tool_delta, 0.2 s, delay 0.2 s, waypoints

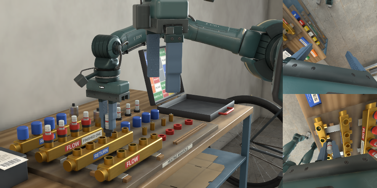R -90 323 990, 0 100 0, -84 0 55, 15. L 33 118 606, 0 100 0, 20 0 -98, 110. Base. Camera 480, 0 24 97, 100 0 0

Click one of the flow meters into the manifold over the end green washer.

R545464516499500501497 L500500500 B500500500
